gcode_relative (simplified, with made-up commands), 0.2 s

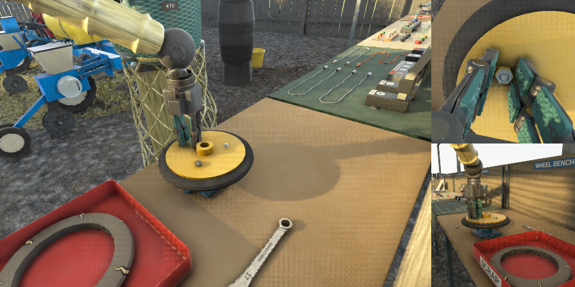R 643 -125 107, 0 0 -100, 70 71 0, 24. Base. Camera 1199 -282 462, -77 32 -55, 42 90 -7

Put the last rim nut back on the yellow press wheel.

G91 G1 X-0.7 Y0.6 Z16.4 A0.0 B0.0 C1.0 S23.9
